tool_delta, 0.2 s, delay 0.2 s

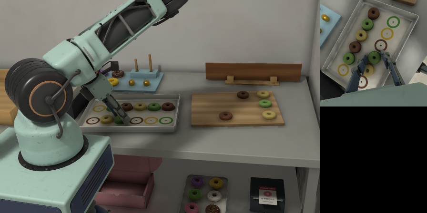R -182 634 1105, 36 89 26, 58 1 -82, 52. Camera 664, -4 49 87, 100 8 0

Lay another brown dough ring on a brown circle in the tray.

R533514473
